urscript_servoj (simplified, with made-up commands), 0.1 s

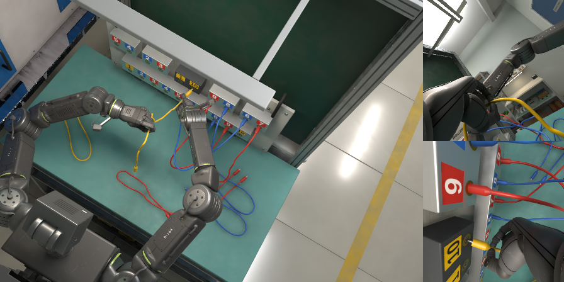R joints 114 17 -124 67 -53 36 -22, 708 -14 258, 59 77 -22, 0 -27 -96, 0, tips 15 30 91, 16 44 92, 6 38 53, -8 36 46, -18 35 42. L joints 68 37 -47 105 112 -43 -26, 495 -13 356, 10 -73 -68, -14 66 -73, 0, tips 15 -38 89, 15 -51 90, 5 -38 53, -9 -36 47, -18 -35 42. Torso joints 656. Base. Camera 16 -312 1710, 38 8 -92, 49 -86 13
right: servoj([1.9879, 0.3037, -2.1650, 1.1750, -0.9237, 0.6222, -0.3817])
right: rq_move(255)
right: set_thumb([0.015, 0.030, 0.091])
right: set_index([0.016, 0.044, 0.092])
right: set_middle([0.006, 0.038, 0.053])
right: set_ring([-0.008, 0.036, 0.046])
right: set_little([-0.018, 0.035, 0.042])
left: servoj([1.1819, 0.6470, -0.8190, 1.8390, 1.9556, -0.7540, -0.4538])
left: rq_move(255)
left: set_thumb([0.015, -0.038, 0.089])
left: set_index([0.015, -0.051, 0.090])
left: set_middle([0.005, -0.038, 0.053])
left: set_ring([-0.009, -0.036, 0.047])
left: set_little([-0.018, -0.035, 0.042])
set_torso([0.656])
set_base([0.000, 0.000, 0.0000])

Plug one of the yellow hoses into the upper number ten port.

right: servoj([1.9788, 0.2998, -2.1543, 1.1493, -0.9177, 0.6364, -0.3983])
right: set_thumb([0.016, 0.041, 0.084])
right: set_index([0.018, 0.033, 0.085])
right: set_little([-0.018, 0.034, 0.043])
left: servoj([1.1818, 0.6464, -0.8190, 1.8377, 1.9564, -0.7548, -0.4546])
left: set_thumb([0.018, -0.052, 0.080])
left: set_index([0.018, -0.038, 0.084])
left: set_little([-0.018, -0.035, 0.043])
set_base([0.000, 0.000, 0.0001])
